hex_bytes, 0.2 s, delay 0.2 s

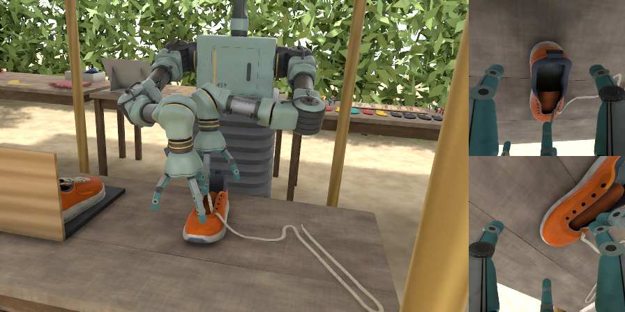R -100 430 883, 9 99 6, 99 -10 3, 142, tips 0 -82 146, 70 41 147, -71 41 147. L -49 429 1049, 7 99 -10, 92 -3 38, 142, tips 0 82 147, 71 -41 147, -70 -40 147. Base. Camera 535, 1 32 95, 100 -5 0

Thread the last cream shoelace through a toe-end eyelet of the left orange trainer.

83E764751800800800000800800800800800800800800800852785753800800800000800800800800800800800800800800800800
